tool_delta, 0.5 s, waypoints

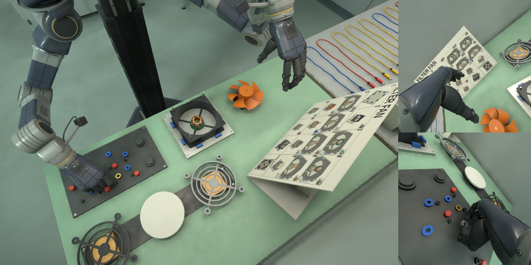R -314 677 187, 0 100 0, 82 0 -57, 5, tips 18 32 106, 18 61 108, 6 43 68, -10 40 61, -21 40 55. L 209 439 425, 0 100 0, -51 0 86, 96, tips 15 12 123, 21 -106 124, 4 -106 125, -13 -107 122, -28 -104 102. Base. Camera 680, 0 88 47, 100 0 0

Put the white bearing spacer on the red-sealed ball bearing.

R507503467500500500495t500505498i501495498m500501496r500500497l500500497 L500500500 B500500500
